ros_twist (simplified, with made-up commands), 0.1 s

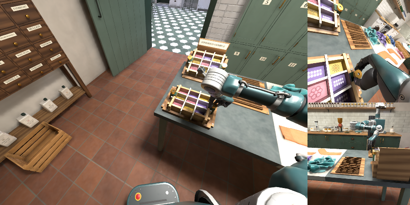R 457 -362 88, 0 0 -100, 18 -98 0, 20, tips 12 29 124, 24 62 125, 7 67 125, -10 43 56, -22 42 51. Base. Camera 130 -13 554, 62 -6 -78, -10 -99 0

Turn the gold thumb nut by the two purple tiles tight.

twist: {linear: {x: 0.000, y: 0.000, z: 0.000}, angular: {x: 0.00, y: 0.00, z: 0.00}}
gripper: {position: 0.005}
thumb: {thumb_x: 0.000, thumb_y: 0.000, thumb_z: 0.000}
index: {index_x: 0.000, index_y: 0.000, index_z: 0.000}
middle: {middle_x: 0.000, middle_y: 0.000, middle_z: 0.000}
ring: {ring_x: 0.000, ring_y: 0.000, ring_z: 0.000}
little: {little_x: 0.000, little_y: 0.000, little_z: 0.000}
cmd_vel: {linear: {x: 0.000, y: 0.000}, angular: {z: 0.00}}
